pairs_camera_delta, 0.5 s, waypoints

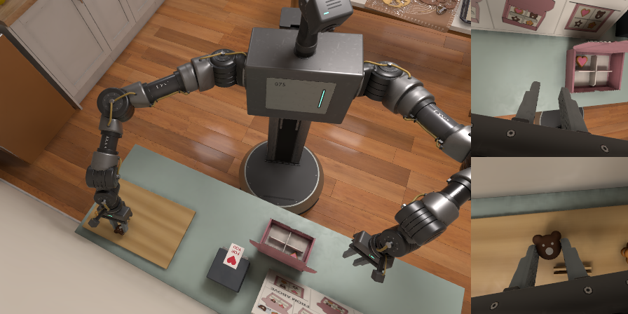R -444 271 1156, -5 73 68, -96 -23 18, 33. L 361 315 931, -29 50 81, -78 -61 10, 28. Base. Camera 1181, -7 -43 -90

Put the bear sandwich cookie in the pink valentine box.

R: position x=+203 y=-3 z=-31 rotation rx=-1.2 ry=+0.5 rz=+2.0 grip=-3 | L: position x=+0 y=+1 z=+0
